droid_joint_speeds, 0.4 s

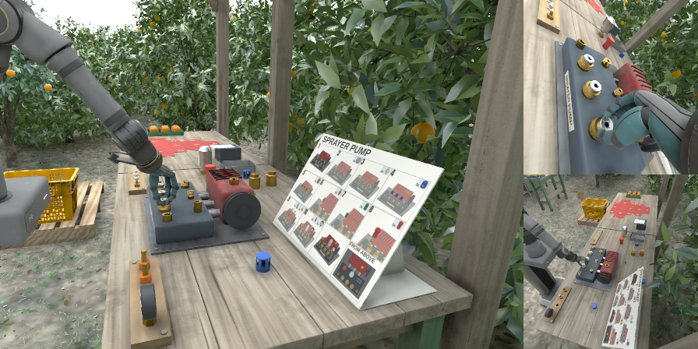R joints 29 26 18 119 62 24 -109, 475 2 91, 0 -1 -100, 77 64 0, 19, tips 13 23 104, 20 54 105, 5 54 104. Torso joints 588. Base. Camera 403 -913 412, 35 90 -27, 94 -35 3

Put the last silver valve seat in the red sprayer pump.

[0.01, -0.02, 0.00, 0.00, 0.00, 0.01, 0.00, 0.73, -0.003, -0.037, 0.009, 0.003, 0.022, 0.006, 0.000, 0.018, 0.004, 0.000, 0.000, 0.000, 0.000]
